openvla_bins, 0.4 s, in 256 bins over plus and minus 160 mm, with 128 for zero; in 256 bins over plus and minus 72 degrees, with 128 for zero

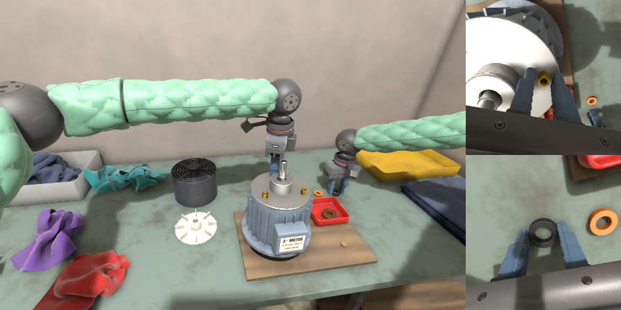R 391 135 863, 0 86 50, -99 7 -12, 35. L 118 44 639, 1 86 50, 31 -48 82, 21. Camera 567, 0 -86 -50

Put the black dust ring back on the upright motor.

128 128 128 128 128 128 1 128 127 128 128 55 86 49
